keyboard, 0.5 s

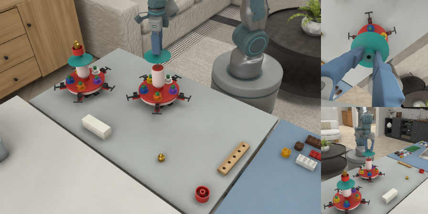R -29 627 1056, 0 100 0, 15 0 99, 28. Base. Camera 1640, -2 67 74, 100 3 0

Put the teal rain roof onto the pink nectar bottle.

> f9 x28
